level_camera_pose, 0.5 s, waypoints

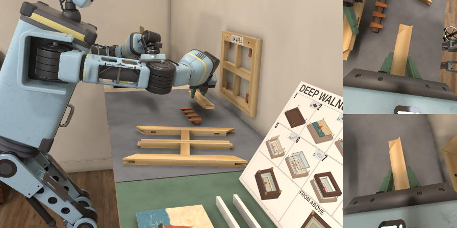R 119 399 1531, -13 79 60, 98 0 22, 35. L -71 344 1565, 11 82 -56, -98 0 -19, 35. Base. Camera 459, 0 30 95, 100 -1 0
R530600633487579560598500522035 L482586641511582444402500481035 B500500500

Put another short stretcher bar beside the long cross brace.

R530600633487579560598500522023 L482586641511582444402500481023 B493422501
